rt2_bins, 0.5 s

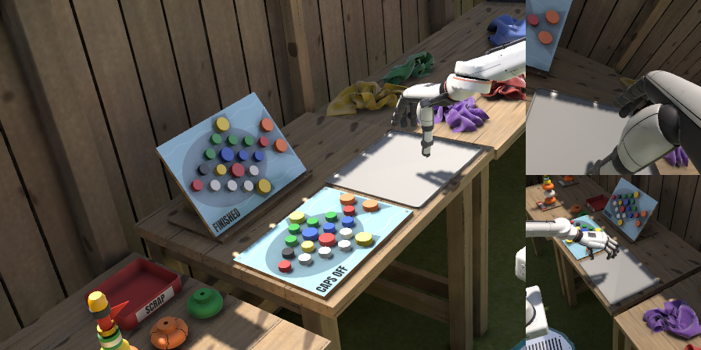R 553 119 958, 28 3 -96, 94 -21 27, 113, tips 22 -1 179, 26 141 179, 5 125 178, -18 112 173, -37 88 152. Base. Camera -575 1289 1764, 75 -46 -47, -58 -80 -16

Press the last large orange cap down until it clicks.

0 128 128 128 128 128 128 0 128 124 127 129 130 127 128 137 128 128 132 126 129 138 123 128 128 128
